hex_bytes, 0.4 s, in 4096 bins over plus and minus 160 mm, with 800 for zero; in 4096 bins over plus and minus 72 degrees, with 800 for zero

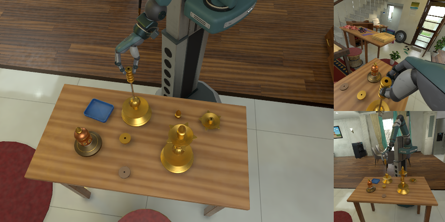R -130 703 575, 4 87 -49, -100 1 -7, 16, tips 15 28 124, 21 60 125, 4 58 126. Base. Camera 1033, 2 87 49, 100 -2 0

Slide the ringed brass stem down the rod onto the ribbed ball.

6A980DA5C800800800FC6800800800800800800800800800800800800
